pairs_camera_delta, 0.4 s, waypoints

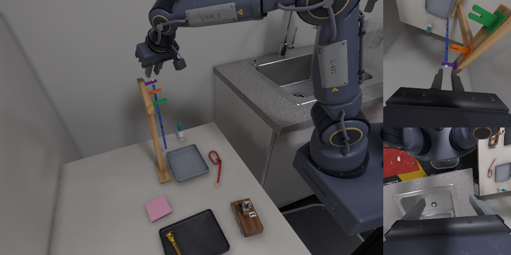R 485 -355 659, 7 77 64, -97 20 -14, 110. L -125 -177 692, -31 36 88, -80 40 -45, 20. Camera 717, -7 -77 -64

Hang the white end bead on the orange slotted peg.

R: rotation rx=+0.0 ry=+0.0 rz=+0.0 | L: position x=-7 y=+11 z=+27
